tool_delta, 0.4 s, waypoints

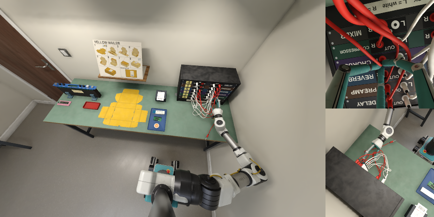R 504 866 619, 15 12 98, -75 -64 19, 1, tips 0 -3 199, 11 5 199, -2 5 201. Base. Camera 1860, -1 86 51, 100 1 0

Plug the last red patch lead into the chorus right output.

R501501515500500500499t500509497i489494496m512490494 B500500500
